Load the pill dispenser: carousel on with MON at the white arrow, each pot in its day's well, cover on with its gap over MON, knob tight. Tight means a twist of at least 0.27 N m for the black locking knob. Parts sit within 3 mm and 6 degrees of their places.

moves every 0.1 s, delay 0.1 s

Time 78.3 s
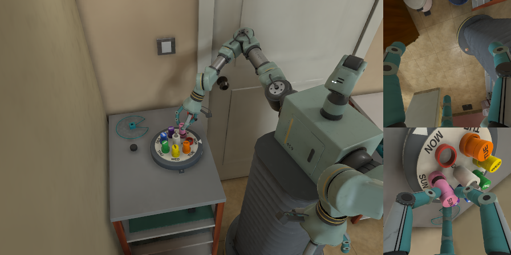C544 R491751510460589476422454458027t500479646i519511646m481511646e562674569 L569677333500600500460500592142t500582647i571459647m429459647e637624312

R501514499
R501509499m512497495
hold
hold
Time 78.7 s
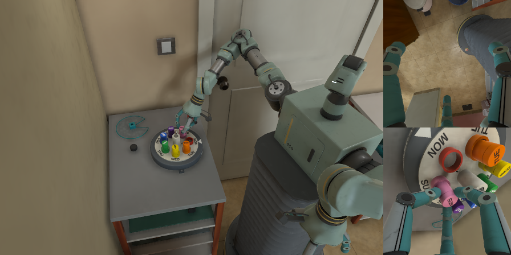C544 R491756509460589477422454458027t500479646i519511646m481511646e560675569 L569677333500600500460500592142t500582647i571459647m429459647e637624312

hold
R501499500t500504498i490497496m509497496
Rt500501500i497499499m503499499
Rt500499500i501500500m499500500
Rt500498500i502501500m498501500
Rt500497500i503502500m498502500
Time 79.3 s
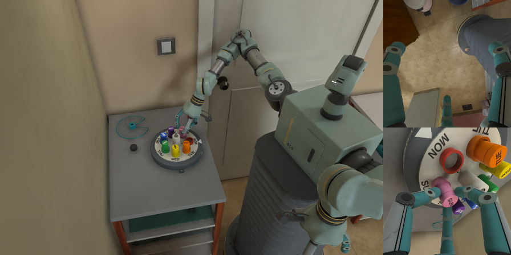C544 R491757509460589477422454458031t500478646i521512646m480512646e559675569 L569677333500600500460500592142t500582647i571459647m429459647e637624312

Rt500496500i503502500m497502500
R501499500t500496500
Rt500496500m498501500
R502498500t500495500i503502500m496502500
R502492502t500495500i504502500m496502500
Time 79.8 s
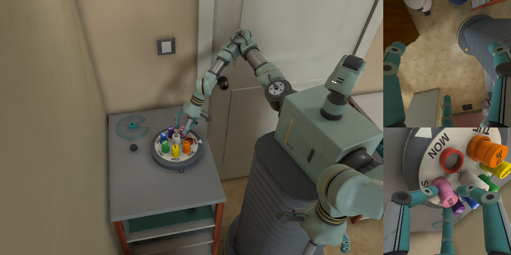C544 R491757509460589477422454458038t500473646i524514646m477514646e559675569 L569677333500600500460500592142t500582647i571459647m429459647e637624312

R502485506m496502500
R505479516500503501500
R508476528500507501500e530486506
R512479542500512503500
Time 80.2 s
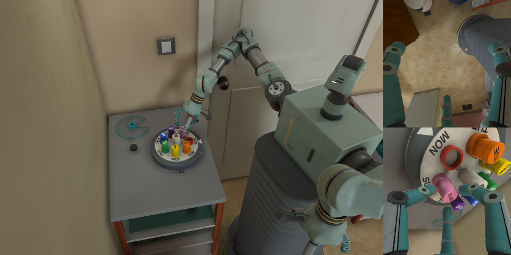C544 R491754511460589477422454459047t500468646i527515646m473516646e562673569 L569677333500600500460500592142t500582647i571459647m429459647e637624312

R515485554500516503500
R516492562500519504500
R517498565500519505500
R516503563499519506500e542493501
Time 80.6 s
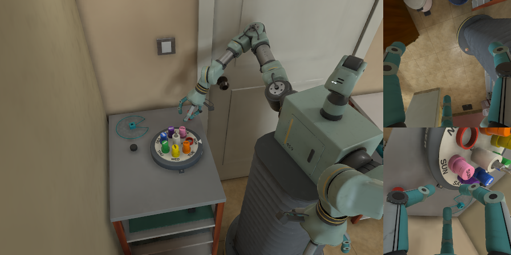C544 R495749526454587483418451471048t500468646i527516646m472516646e575667571 L569677333500600500460500592142t500582647i571459647m429459647e637624313

R515507558499517506500e537500501
R512511544499512504500e525505501
R508513530499507502500
R505510516500504501500
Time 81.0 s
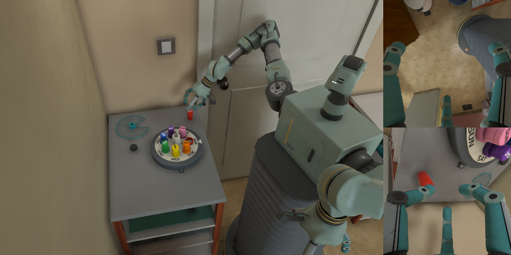C544 R499750545447584492417446487048t500468646i527516646m472516646e588666571 L569677333500600500460500592142t500582647i571459647m429459647e637624313

hold
hold
hold
hold
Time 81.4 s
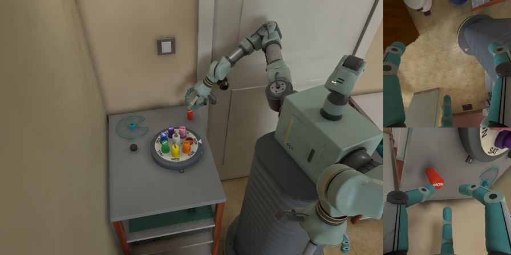C544 R500753549446584493417446490048t500468646i527516646m472516646e589667571 L569677333500600500460500592142t500582647i571459647m429459647e636624313

R502505500
R502512500500499500500
R502522500
R502528500t500503500i497499500m503498500
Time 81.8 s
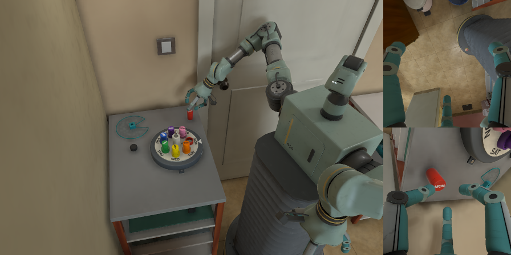C544 R500756549446584493417446490048t500468646i527516646m472516646e589668572 L569677333500600500460500592142t500582647i571459647m429459647e636624313

R502528500t500502499i497498499m503498499
R502524500t500506498i491495497m508495497
R502515500t500501500i498499500m501499500
Rt500505499i494497498m506496498
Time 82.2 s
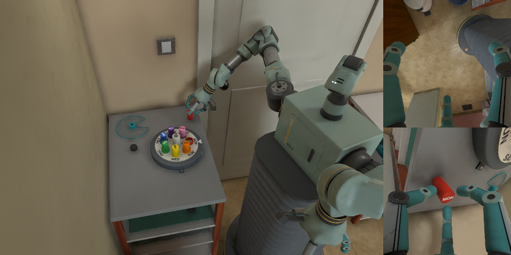C544 R500764549446584493417446489037t500472645i522513645m477513645e586673572 L569677333500600500460500592142t500582647i571459647m429459647e636624313

Rt500498501i501501501m499500501
R501500499t500503500i495497499m505497499
Rt500507498i491495497m509495497
Rt500511496i487492494m513493494
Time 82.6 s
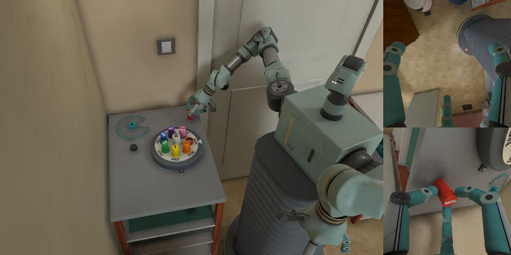C544 R501766549446584493417446489032t500474645i520511645m479512645e586674573 L569677333500600500460500592142t500582647i571459647m429459647e637624313

Rt500508497
Rt500508497i486493494m514493494
Rm513493495
hold
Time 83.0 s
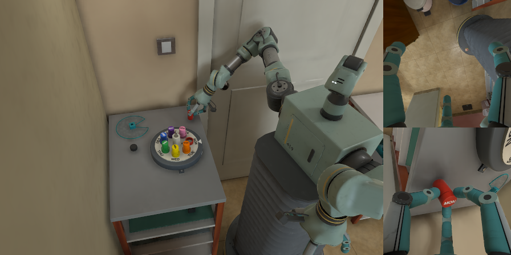C544 R501766549446584493417446489028t500478644i519510644m480510644e586675573 L569677333500600500460500592142t500582647i571459647m429459647e637624313

Rm514494495
Ri487494494m514494494
hold
hold
R501491499
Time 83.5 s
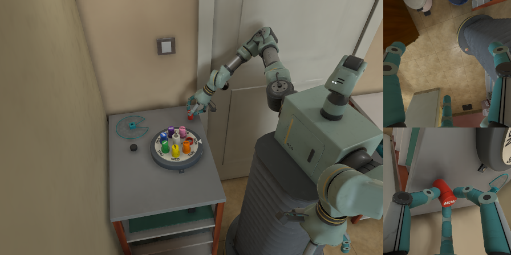C544 R501766549446584493417446489027t500478644i519510645m480510645e586675573 L569677333500600500460500592142t500582647i571459647m429459647e636624313

R501482497500499500500i486495494e504490499
R501468489500494499500e503479497
R500458479501488498500
R500453465501482498500t500507498
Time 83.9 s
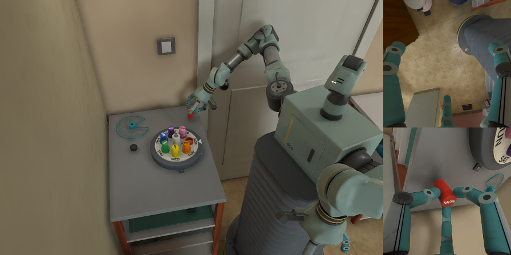C544 R501760548447584492417446487027t500478644i518510645m480510645e587672572 L569677333500600500460500592142t500582647i571459647m429459647e636624313

R499455452502478498500
R499460443501476498500m515495494e485480495
R499466438501475498500e481490497
R499471435500475499500
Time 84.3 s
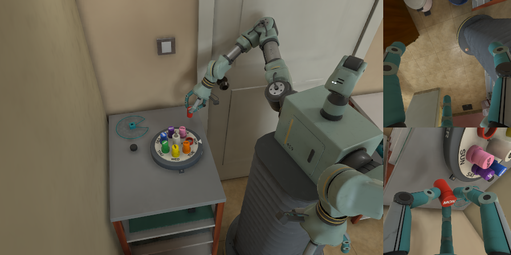C544 R500747533452586482420449467027t500478645i519510645m480510645e584662570 L569677333500600500460500592142t500582647i571459647m429459647e636624313

R499476434500475500500
R499484435499476501500
R499493438499477501500
R500506448499479501500i485496494
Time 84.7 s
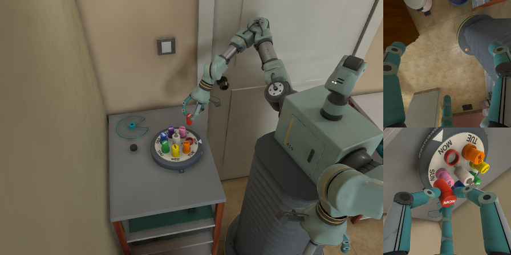C544 R499740512459586470432449447027t500479645i519510645m481510645e576662570 L569677333500600500460500592142t500582647i571459647m429459647e637624313

R500517460499482501500
R501524475499487501500
R501524486499492501500
R501518494499496501500m515495493
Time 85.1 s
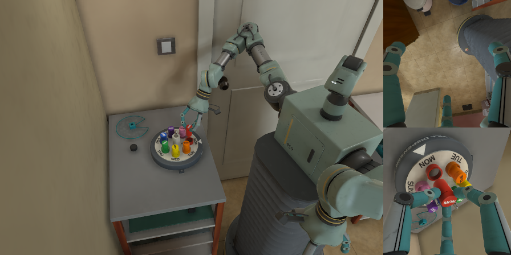C544 R499745500465586462443448436027t500479645i518510645m480510645e565667569 L569677333500600500460500592142t500582647i571459647m429459647e637624313

R501509498
hold
hold
hold
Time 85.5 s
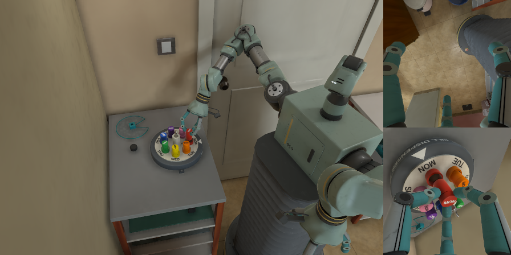C544 R499749499465585460445447435027t500479645i518510645m481510645e563670569 L569677333500600500460500592142t500582647i571459647m429459647e637624313

R502501500502500499500
R502504501503500498500m516495493
R502510501503500498500
R502514501503500498500
R502516500
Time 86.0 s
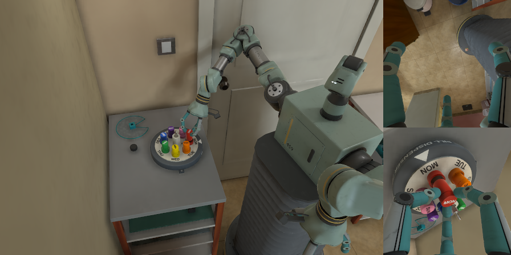C544 R499751499467587462444450434027t500479645i518510645m481511645e562670569 L569677333500600500460500592142t500582647i571459647m429459647e637624313

R502515500
R502511500
hold
Ri484496493m516495493
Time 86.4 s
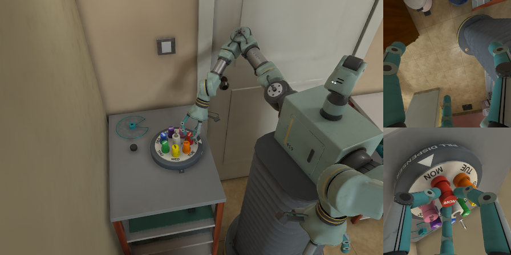C544 R499756499468587464444451433027t500479645i519510645m481511645e559672568 L569677333500600500460500592142t500582647i571459647m429459647e637624313

hold
hold
Rt500504498i488497495m512496495
Rt500501500i496499499m504499499
Rt500499500i501500500m499500500
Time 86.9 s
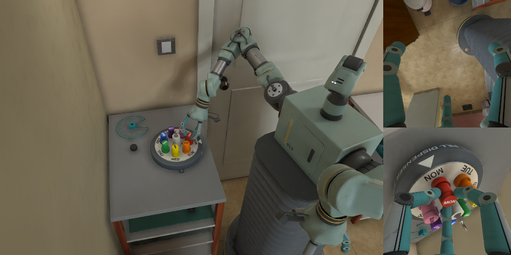C544 R499756499468587464444451433027t500479645i518511645m480511645e559672568 L569677333500600500460500592142t500582647i571459647m429459647e637624313

Rt500498500i502501500m499501500
Rt500497500i502501500m498501500
hold
Rt500499500
hold
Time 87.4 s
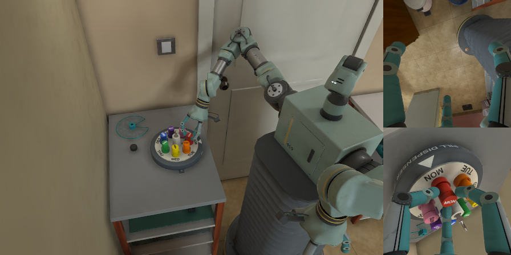C544 R499756499468587464444451433033t500476645i521512645m478512646e559672568 L569677333500600500460500592142t500582647i571459647m429459647e637624313

R501497500t500495501i505503501m496503501
R500491500t500492501i507504501m495504501e504502502
R499482501t500493501i506504501m495503501
R494470504503496500500m497502500
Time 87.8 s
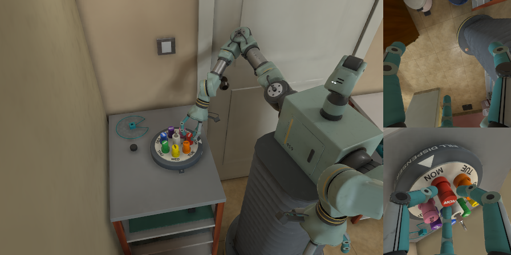C544 R499756499468587464444451433041t500471646i525514646m475514646e559672568 L569677333500600500460500592142t500582647i571459647m429459647e637624313

R487462509507491500500i502501500m498501500
R477463517511487500500t500499500
R468469523512484500500
R459482529513482499500
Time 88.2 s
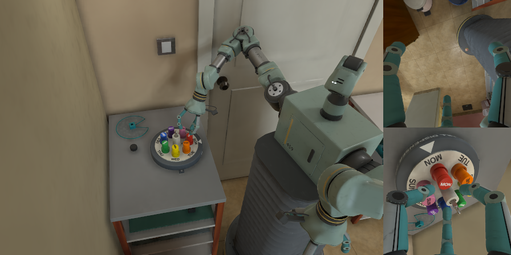C544 R496746502470589467449456427049t500468646i528516646m472516646e561671569 L569677333500600500460500592142t500582647i571459647m429459647e637624313

R454493533513480498500
R451503535514480498500
R450508536514479497500
R450511536514479497500
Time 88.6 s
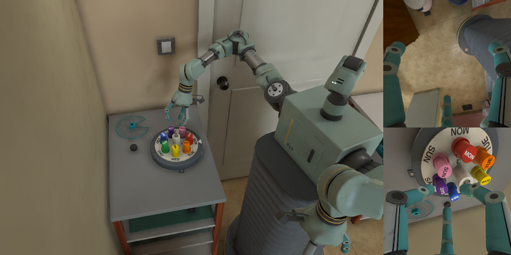C544 R482743512478594474465468412050t500467646i529516646m472516646e552676566 L569677333500600500460500592142t500582647i571459647m429459647e637624313

R450512536513478497500
R450513536513478496500
R450514536513478496500
R450517536513479495500e450530461
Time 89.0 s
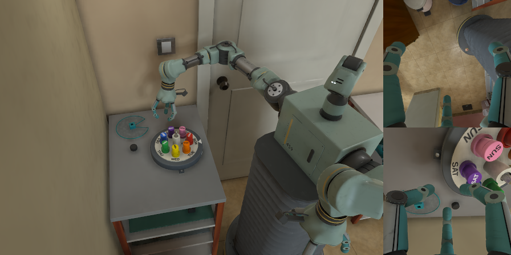C544 R466747524487598483486482403050t500467646i529516646m472516646e539686560 L569677333500600500460500592142t500582647i571459647m429459647e637624313

R452520534512479495500e448527455
R456525531511479494500
R463530526510480495500
R475530518508485496500
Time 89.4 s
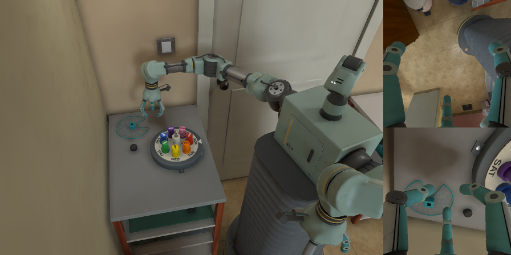C544 R451753535495600493509493401050t500467646i529516646m472516646e524695548 L569677333500600500460500592142t500582647i571459647m429459647e637624313

R486527511506491498500
R495517506504496499500
hold
hold
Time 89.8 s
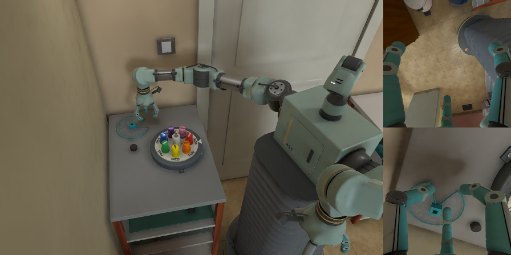C544 R444762540500600499522499402050t500467646i529516646m472516646e515700537 L569677333500600500460500592142t500582647i571459647m429459647e637624313

hold
hold
B500499501
B499491510
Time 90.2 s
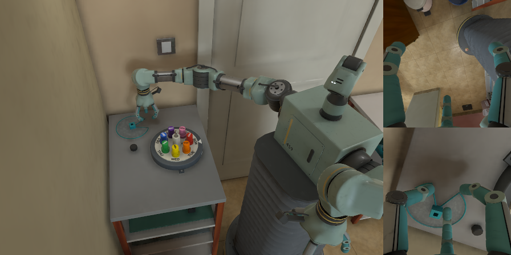C544 R444763540500600500522500402050t500467646i529516646m472516646e514701536 L569677333500600500460500592142t500582647i571459647m429459647e637624313

B497477525
B496464539
B495459544
R499503506 B496463539
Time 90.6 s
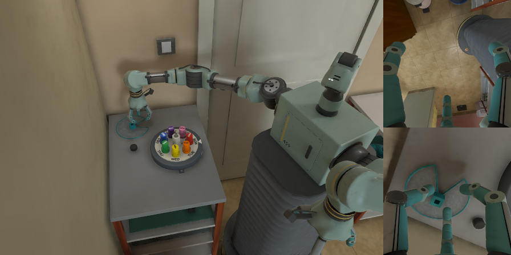C544 R433762535500600501530501405050t500467646i529516646m472516646e506701538 L575678338500600500452500588142t500582647i571459647m429459647e642624322

B497476525
hold
hold
hold
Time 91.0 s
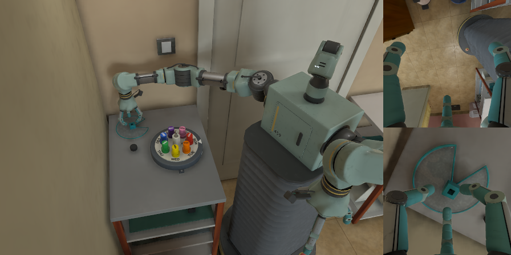C544 R424764534501600500535499406050t500467646i529516646m472516646e495701539 L577677347500600499448501585142t500582647i571459647m429459647e648625335

hold
hold
hold
hold
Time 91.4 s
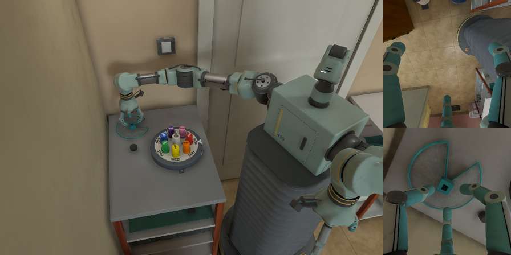C544 R425763532500600500535500406050t500467646i529516646m472516646e495701538 L579677344500600500447500585142t500582647i571459647m429459647e648624334

hold
hold
hold
hold
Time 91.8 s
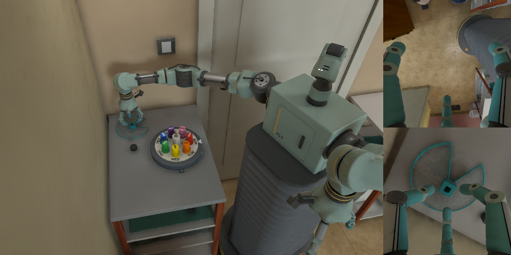C544 R425763533500600500535500406050t500467646i529516646m472516646e495701539 L578677345500600500447500585142t500582647i571459647m429459647e648624334

hold
hold
R502503501
R502507502
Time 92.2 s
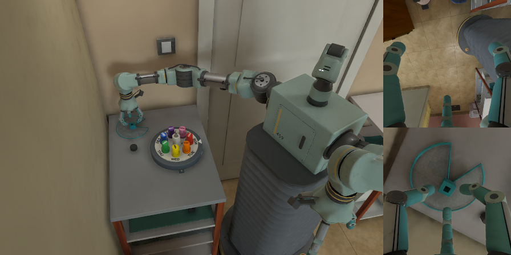C544 R425763533500600500535500406050t500467646i529516646m472516646e495701539 L578677345500600500447500585142t500582647i571459647m429459647e648624334

R502514502
R502519501t500503500i497499500m503499500
R502520500i495498499m505497499
R502517500i498499500m502499500
